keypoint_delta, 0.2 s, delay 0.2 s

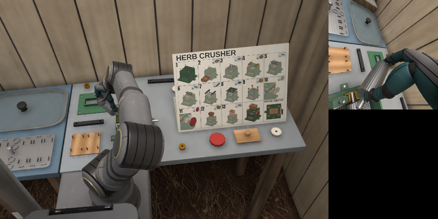R -233 758 712, 1 100 1, -69 0 72, 74, tips 14 -2 104, 17 85 105, 3 84 105. Base. Camera 956, -4 75 66, 100 5 0

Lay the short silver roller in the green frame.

R533492510442500488560500510t500534498i499478502m501488500 B500500500
